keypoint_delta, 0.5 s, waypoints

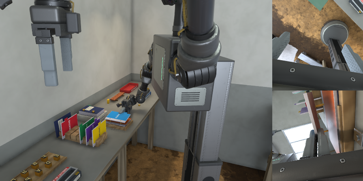R -101 605 1302, -35 13 -93, 4 99 12, 4. L -153 95 401, 0 100 0, -8 0 100, 110. Base. Camera 668, 0 31 95, 100 -2 0

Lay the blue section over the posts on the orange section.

R499504498501516502501507502 L500500500 B500500500
